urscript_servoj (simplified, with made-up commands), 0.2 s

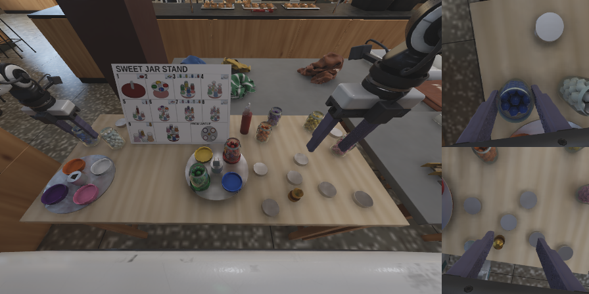R joints 102 65 -88 118 -79 99 54, 385 -285 188, 0 0 -100, 1 -100 0, 76. L joints 95 58 -113 52 -75 70 -8, 549 554 48, 12 0 -99, 0 -100 0, 57. Torso joints 358. Base. Head 0 53. Camera 145 1 499, 60 0 -80, 0 -100 0
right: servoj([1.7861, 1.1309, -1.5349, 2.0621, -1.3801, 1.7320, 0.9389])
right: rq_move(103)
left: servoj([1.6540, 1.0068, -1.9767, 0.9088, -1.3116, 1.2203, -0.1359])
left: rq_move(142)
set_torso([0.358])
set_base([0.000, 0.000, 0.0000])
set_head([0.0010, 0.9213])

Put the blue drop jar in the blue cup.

right: servoj([1.7910, 1.1309, -1.5318, 2.0604, -1.3747, 1.7375, 0.9386])
left: servoj([1.7763, 1.0173, -2.0341, 0.9456, -1.3005, 1.2861, -0.1163])
left: rq_move(162)
set_torso([0.356])
